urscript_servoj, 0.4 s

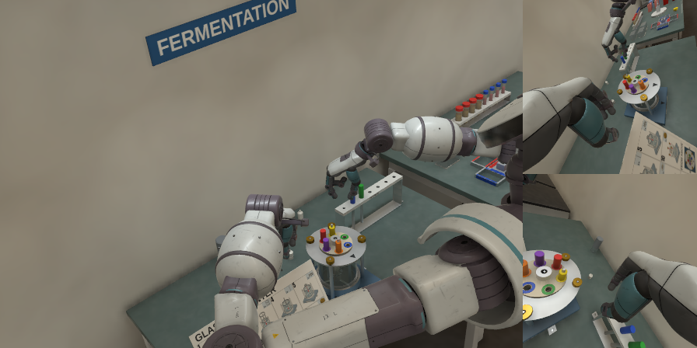R joints 69 44 -59 107 57 -67 20, 703 -98 272, 0 1 -100, 81 59 0, 18, tips 21 31 153, 23 85 155, 8 54 93. L joints 82 71 -71 122 82 -56 2, 580 243 332, 0 1 -100, -67 74 1, 30, tips 22 -33 153, 34 -84 155, 9 -83 154. Torso joints 543. Base. Camera -386 929 1378, 70 -46 -55, -61 -78 -12
servoj([1.2103, 0.7600, -1.0280, 1.8687, 0.9969, -1.1754, 0.3455]) # right
rq_move(217) # right
set_thumb([0.021, 0.031, 0.153]) # right
set_index([0.023, 0.085, 0.155]) # right
set_middle([0.008, 0.054, 0.093]) # right
servoj([1.4240, 1.2423, -1.2421, 2.1273, 1.4310, -0.9741, 0.0383]) # left
rq_move(190) # left
set_thumb([0.022, -0.033, 0.153]) # left
set_index([0.034, -0.084, 0.155]) # left
set_middle([0.009, -0.083, 0.154]) # left
set_torso([0.543])
set_base([0.000, 0.000, 0.0000])

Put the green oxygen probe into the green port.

servoj([1.1899, 0.8458, -0.9948, 1.7986, 0.9470, -1.1549, 0.4426]) # right
set_thumb([0.022, 0.031, 0.153]) # right
servoj([1.4263, 1.2430, -1.2405, 2.1287, 1.4317, -0.9759, 0.0388]) # left
set_thumb([0.021, -0.033, 0.153]) # left
set_index([0.033, -0.084, 0.155]) # left
set_base([0.000, 0.000, -0.0001])
